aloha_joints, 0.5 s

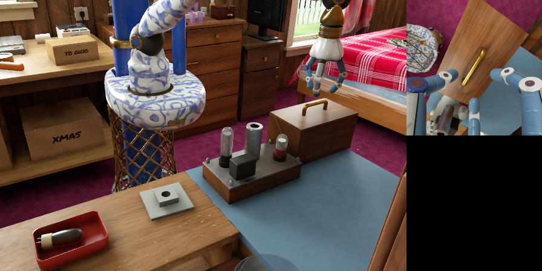R joints -34 42 23 70 -16 71 50, 438 415 208, 0 1 -100, 99 12 0, 57, tips 0 -36 147, 32 18 147, -32 18 147. Torso joints 459. Base. Camera 1169 -270 563, -80 34 -48, 39 92 1
[-0.597, 0.726, 0.407, 1.219, -0.278, 1.245, 0.874, 0.40, 0.000, -0.036, 0.147, 0.032, 0.018, 0.147, -0.032, 0.018, 0.147, 0.459, 0.000, 0.000, 0.000]

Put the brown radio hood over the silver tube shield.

[-0.598, 0.763, 0.392, 1.283, -0.290, 1.145, 0.883, 0.30, 0.000, -0.027, 0.147, 0.027, 0.015, 0.146, -0.025, 0.014, 0.147, 0.459, 0.000, 0.000, 0.000]
